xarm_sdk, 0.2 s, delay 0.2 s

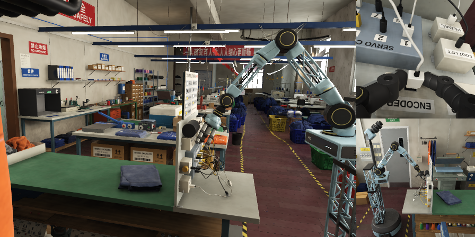R 801 -83 343, 50 2 -87, -3 100 1, 16, tips 0 -22 175, 30 95 176, 0 17 177, -30 107 171. Base. Camera 876 1412 702, 4 -99 -15, -100 -5 3
arm.set_servo_cartesian([800.8, -82.8, 342.6, 179.3, 29.8, -178.8])
arm.set_gripper_position(88)
arm.move_thumb(0.0, -22.0, 175.0)
arm.move_index(30.3, 94.9, 176.4)
arm.move_middle(0.0, 17.0, 176.9)
arm.move_ring(-30.3, 107.5, 170.7)
base.move(0.0, 0.0, 0.0)

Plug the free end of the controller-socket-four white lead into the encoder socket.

arm.set_servo_cartesian([808.2, -85.0, 342.4, 179.0, 29.9, -178.8])
arm.set_gripper_position(5)
arm.move_thumb(0.0, -0.5, 166.3)
arm.move_index(30.3, 94.9, 176.5)
arm.move_middle(0.0, -15.0, 160.9)
arm.move_ring(-30.3, 108.1, 170.5)
